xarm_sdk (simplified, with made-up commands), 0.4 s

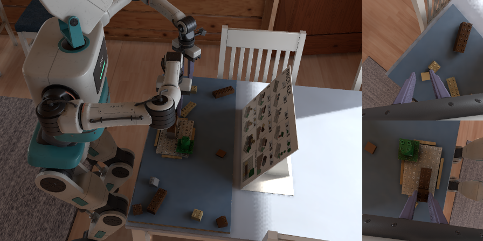R 385 78 95, 0 0 -100, -99 12 0, 30. L 428 318 85, 0 0 -100, 72 -69 0, 41. Base. Camera 438 -1028 1224, -1 68 -73, 100 3 1
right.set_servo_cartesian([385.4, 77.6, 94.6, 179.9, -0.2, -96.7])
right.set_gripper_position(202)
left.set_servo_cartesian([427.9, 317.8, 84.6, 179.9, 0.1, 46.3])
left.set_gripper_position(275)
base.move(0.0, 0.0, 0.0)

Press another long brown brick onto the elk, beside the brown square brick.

right.set_servo_cartesian([385.5, 77.6, 94.2, 179.8, -0.1, -96.8])
right.set_gripper_position(302)
left.set_servo_cartesian([428.0, 318.0, 85.3, 179.8, 0.1, 46.3])
